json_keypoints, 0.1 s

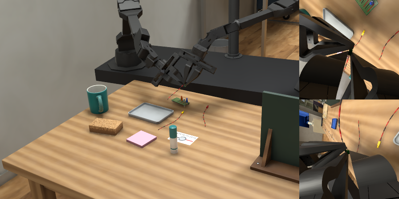R 458 22 108, 6 84 -54, 48 -50 -72, 4. L 473 39 124, 55 -32 -77, -4 91 -40, 6. Camera 1861 679 791, -78 -45 -43, -47 88 -7
{"right": {"points": [450.8, -78.3, 172.8, 452.0, 28.2, 116.3, 463.4, 16.3, 99.1]}, "left": {"points": [406.6, 77.4, 216.4, 472.5, 51.1, 118.8, 473.5, 27.7, 129.1]}}

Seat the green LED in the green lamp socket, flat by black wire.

{"right": {"points": [450.3, -78.5, 172.7, 451.7, 27.1, 114.9, 461.1, 17.1, 100.3]}, "left": {"points": [406.3, 77.0, 216.5, 472.3, 48.2, 120.0, 473.1, 29.9, 128.1]}}
